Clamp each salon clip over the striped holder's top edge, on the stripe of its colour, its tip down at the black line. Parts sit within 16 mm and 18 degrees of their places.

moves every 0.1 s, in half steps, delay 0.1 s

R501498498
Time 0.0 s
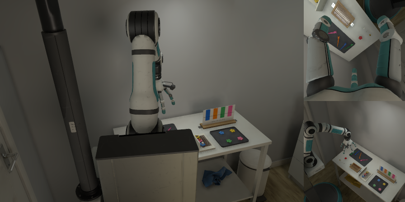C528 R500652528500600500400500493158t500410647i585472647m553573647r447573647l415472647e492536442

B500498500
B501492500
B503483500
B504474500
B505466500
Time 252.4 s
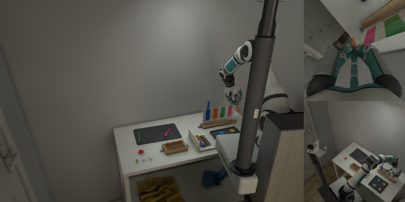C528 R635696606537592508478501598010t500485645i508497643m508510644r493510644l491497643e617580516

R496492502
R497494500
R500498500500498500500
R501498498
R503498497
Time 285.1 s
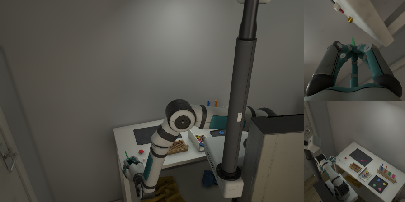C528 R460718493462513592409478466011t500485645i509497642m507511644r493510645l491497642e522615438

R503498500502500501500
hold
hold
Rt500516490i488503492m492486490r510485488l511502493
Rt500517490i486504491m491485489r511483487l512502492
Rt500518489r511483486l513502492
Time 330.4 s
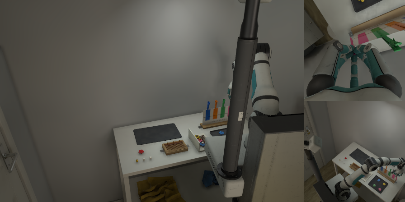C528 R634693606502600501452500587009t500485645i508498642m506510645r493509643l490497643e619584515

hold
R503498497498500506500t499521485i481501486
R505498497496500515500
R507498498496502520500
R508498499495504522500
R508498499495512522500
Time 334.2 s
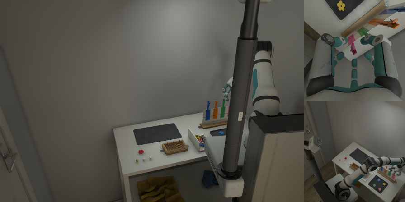C528 R627687604486599500473496596064t500459647i538488647m524532647r476532646l462488647e620581513

R500494497
R501472496
R503446487
R501432459500500500500
R496436426
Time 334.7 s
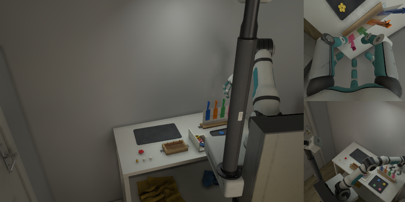C528 R627677600486599500473496596065t500459647i539488647m524532647r476532646l461487647e619575507

R492448404
R488464396
R488476409
R491484433
R497492463
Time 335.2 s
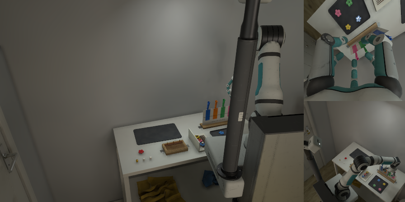C528 R624668576486599500473496596065t500459647i539488647m524532647r476532646l461487647e616559487

hold
hold
hold
R500498497
hold
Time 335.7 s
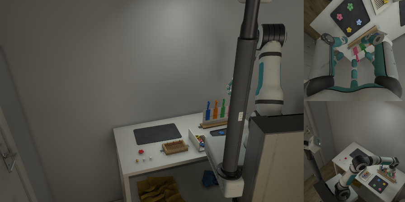C528 R624668575486599500473496596065t500459647i539488647m524532647r476532646l461487647e616558486

hold
hold
hold
hold
hold
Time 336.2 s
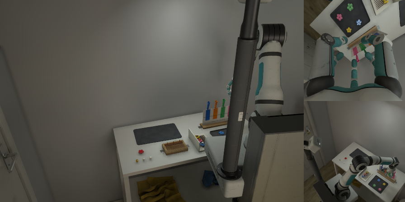C528 R624668575486599500473496596065t500459647i539488647m524532647r476532646l461487647e616558486

hold
hold
hold
hold
hold
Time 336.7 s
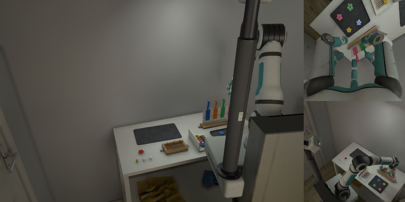C528 R624668575486599500473496596065t500459647i539488647m524532647r476532646l461487647e616558486

done
